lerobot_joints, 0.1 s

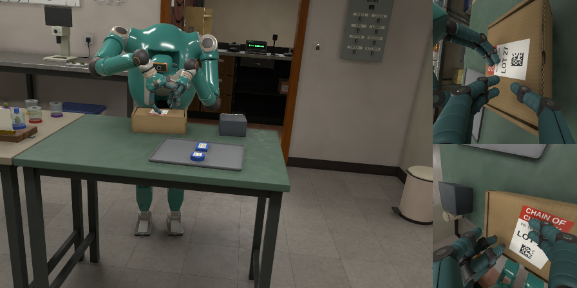R joints 73 28 -40 77 -99 86 -46, 526 26 940, -4 51 -86, 15 -85 -51, 79, tips 0 -48 145, 12 48 147, -12 48 146. L joints 33 9 -17 127 17 -95 27, 476 45 931, 62 -38 -69, -73 4 -68, 18, tips 0 18 145, 12 -17 147, -12 -17 147. Torso joints 471. Base. Camera 2216 6 1334, -94 14 -32, 12 99 7
{"right_j1.pos": 73.3, "right_j2.pos": 27.8, "right_j3.pos": -39.6, "right_j4.pos": 77.4, "right_j5.pos": -99.0, "right_j6.pos": 85.7, "right_j7.pos": -46.5, "right_grip.pos": 63, "right_thumb_x.pos": 0.0, "right_thumb_y.pos": -48.0, "right_thumb_z.pos": 145.3, "right_index_x.pos": 11.5, "right_index_y.pos": 47.8, "right_index_z.pos": 146.8, "right_middle_x.pos": -11.5, "right_middle_y.pos": 48.0, "right_middle_z.pos": 146.2, "left_j1.pos": 33.0, "left_j2.pos": 9.3, "left_j3.pos": -17.2, "left_j4.pos": 126.7, "left_j5.pos": 16.6, "left_j6.pos": -95.0, "left_j7.pos": 27.5, "left_grip.pos": 14, "left_thumb_x.pos": 0.0, "left_thumb_y.pos": 17.9, "left_thumb_z.pos": 145.3, "left_index_x.pos": 11.5, "left_index_y.pos": -16.8, "left_index_z.pos": 146.7, "left_middle_x.pos": -11.5, "left_middle_y.pos": -16.6, "left_middle_z.pos": 146.6, "t1.pos": 470.6, "forward.pos": 0.0, "left.pos": 0.0, "turn_left.pos": 0.0}

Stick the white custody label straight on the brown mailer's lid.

{"right_j1.pos": 72.5, "right_j2.pos": 27.4, "right_j3.pos": -39.5, "right_j4.pos": 76.5, "right_j5.pos": -98.7, "right_j6.pos": 84.8, "right_j7.pos": -47.9, "right_grip.pos": 68, "right_thumb_x.pos": 0.0, "right_thumb_y.pos": -48.1, "right_thumb_z.pos": 144.6, "right_index_x.pos": 11.5, "right_index_y.pos": 49.0, "right_index_z.pos": 147.8, "right_middle_x.pos": -11.5, "right_middle_y.pos": 59.2, "right_middle_z.pos": 145.3, "left_j1.pos": 32.3, "left_j2.pos": 9.5, "left_j3.pos": -17.5, "left_j4.pos": 126.3, "left_j5.pos": 16.2, "left_j6.pos": -93.7, "left_j7.pos": 27.2, "left_grip.pos": 14, "left_thumb_x.pos": 0.0, "left_thumb_y.pos": 17.9, "left_thumb_z.pos": 145.4, "left_index_x.pos": 11.5, "left_index_y.pos": -16.8, "left_index_z.pos": 146.9, "left_middle_x.pos": -11.5, "left_middle_y.pos": -17.1, "left_middle_z.pos": 147.2, "t1.pos": 469.8, "forward.pos": 0.1, "left.pos": 0.1, "turn_left.pos": 0.0}
